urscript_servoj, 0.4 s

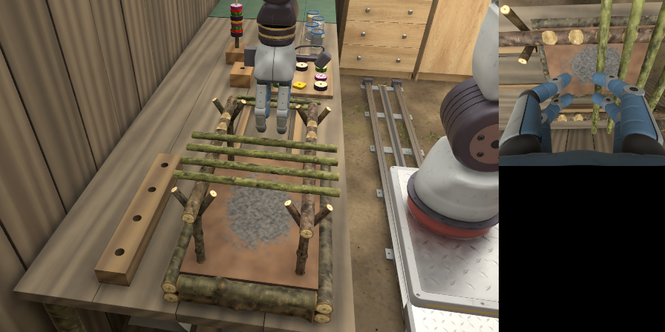R joints 1 0 129 0 51 -92, 646 -8 1045, 0 0 -100, -1 100 0, 31, tips 19 -23 146, 18 24 147, -18 24 147, -18 -23 146. Torso joints 397. Camera 590 629 1435, 12 -78 -62, -99 -16 0
servoj([0.0239, 0.0050, 2.2430, 0.0031, 0.8963, -1.6064])
rq_move(193)
set_thumb([0.019, -0.023, 0.146])
set_index([0.018, 0.024, 0.147])
set_middle([-0.018, 0.024, 0.147])
set_ring([-0.018, -0.023, 0.146])
set_torso([0.397])

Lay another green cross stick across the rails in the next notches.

servoj([0.3430, 0.0750, 2.1679, 0.0005, 0.9022, -1.9153])
rq_move(192)
set_index([0.018, 0.025, 0.146])
set_middle([-0.018, 0.024, 0.146])
